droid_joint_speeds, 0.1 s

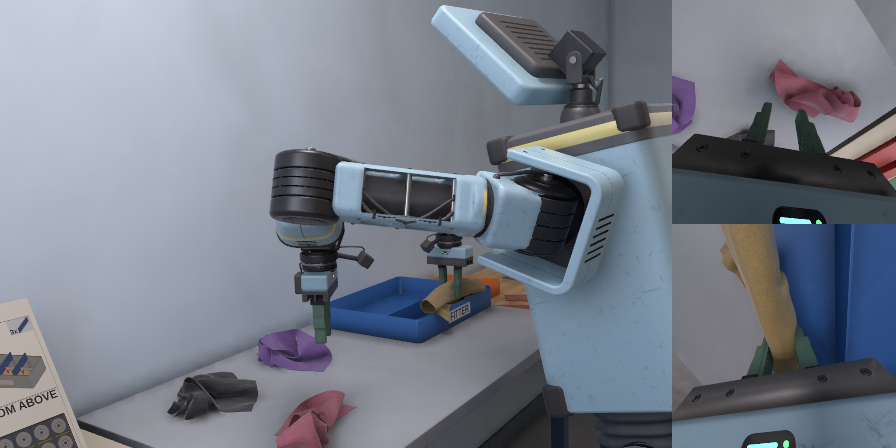R joints 105 53 -110 85 -87 73 -60, 511 -380 86, -1 0 -100, 100 1 -1, 28. L joints 120 50 -117 112 -84 73 -93, 432 250 153, 0 -1 -100, -47 88 -1, 34. Torso joints 496. Base. Camera -379 1241 534, 61 -78 -14, -79 -61 -5

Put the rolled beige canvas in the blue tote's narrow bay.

[-0.21, -0.24, 0.02, -0.44, 0.04, -0.13, -0.20, 0.80, 0.00, 0.00, 0.00, -0.01, 0.00, 0.00, 0.00, 0.69, 0.000, 0.000, 0.000, 0.00]
